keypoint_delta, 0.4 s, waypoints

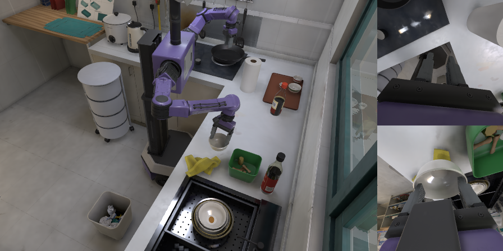R 172 964 871, -22 93 -29, 80 0 -60, 74. L 284 819 1623, 0 100 -1, 51 -1 -86, 30. Base. Camera 1899, 1 70 71, 100 -2 0

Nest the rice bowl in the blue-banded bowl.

R494490395495500480529500500 L501500499 B500500499
